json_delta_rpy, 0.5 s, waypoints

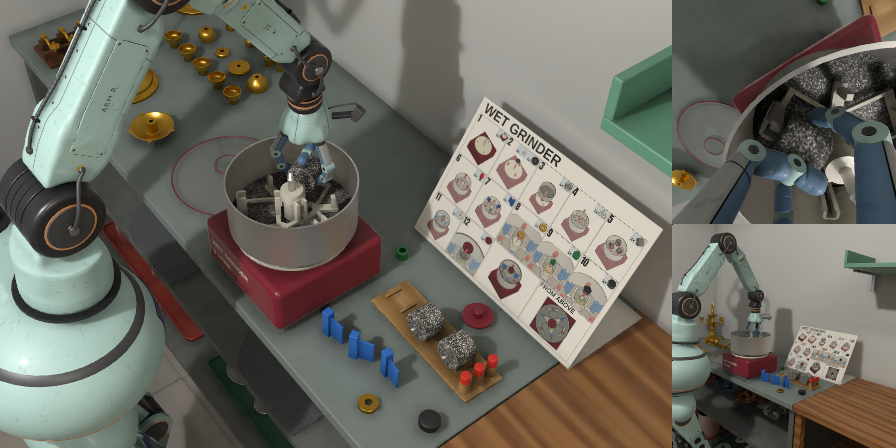R 455 16 204, 5 3 -100, -87 -49 -6, 53, tips 0 28 103, 32 18 147, -33 18 148. Base. Camera -258 -1009 1365, 41 55 -73, 80 -60 0

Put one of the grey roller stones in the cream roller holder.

{"arm": {"position": {"x": 0.0, "y": 0.0, "z": -21.6}, "rotation": {"roll": -0.1, "pitch": 0.0, "yaw": 0.0}, "grip": 0.26, "thumb": {"thumb_x": 0.0, "thumb_y": -0.1, "thumb_z": 0.1}, "index": {"index_x": -16.0, "index_y": -2.3, "index_z": -4.0}, "middle": {"middle_x": 16.1, "middle_y": -3.2, "middle_z": -4.0}}}
